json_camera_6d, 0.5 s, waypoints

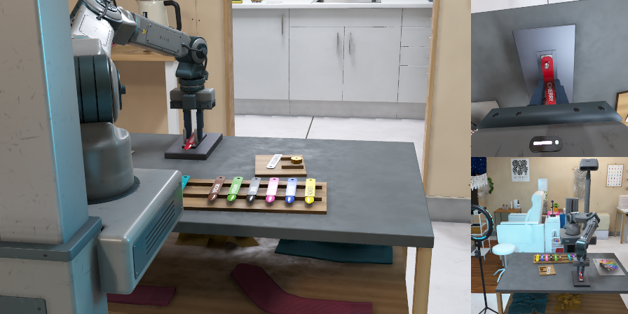R -109 -60 1751, 2 95 30, 98 4 -20, 19. Base. Camera 508, -2 -95 -30
{"arm": {"position": [-0.109, -0.060, 1.751], "rotation": [0.199, -0.295, 0.934, 0.980, 0.036, -0.197], "gripper": 0.019}, "base": [0.000, 0.000, 0.000]}

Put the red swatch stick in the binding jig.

{"arm": {"position": [-0.109, -0.057, 1.752], "rotation": [0.199, -0.294, 0.935, 0.980, 0.036, -0.197], "gripper": 0.031}, "base": [0.000, 0.000, 0.000]}
